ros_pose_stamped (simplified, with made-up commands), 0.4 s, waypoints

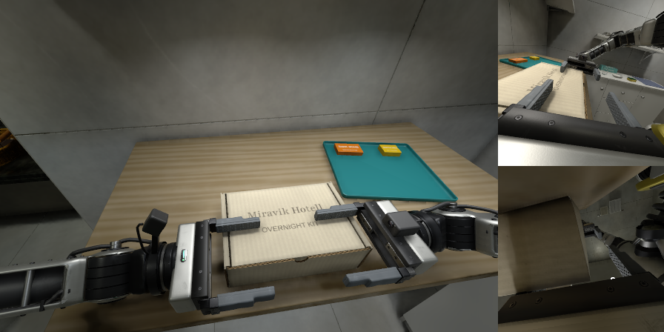R 293 -157 974, -7 100 0, -100 -7 -1, 99. L 283 -32 975, 7 -100 0, -100 -7 0, 100. Base. Head -4 40. Camera 125 -6 1283, 76 -5 -64, -7 -100 0
right_pose: {position: {x: 0.2926, y: -0.1566, z: 0.9740}, orientation: {x: -0.520, y: 0.480, z: 0.514, w: 0.486}}
right_gripper: {position: 0.0995}
left_pose: {position: {x: 0.2833, y: -0.0316, z: 0.9746}, orientation: {x: 0.515, y: -0.484, z: 0.518, w: 0.482}}
left_gripper: {position: 0.1002}
base: {forward: 0.0000, left: 0.0000, turn_left: 0.000}
head: {pan: -0.071, tilt: 0.697}

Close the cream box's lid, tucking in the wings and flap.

right_pose: {position: {x: 0.2930, y: -0.1636, z: 0.9931}, orientation: {x: -0.519, y: 0.481, z: 0.515, w: 0.484}}
right_gripper: {position: 0.0994}
left_pose: {position: {x: 0.2833, y: -0.0246, z: 0.9939}, orientation: {x: 0.517, y: -0.483, z: 0.516, w: 0.482}}
left_gripper: {position: 0.1000}
base: {forward: -0.0001, left: 0.0000, turn_left: 0.000}
head: {pan: -0.068, tilt: 0.697}
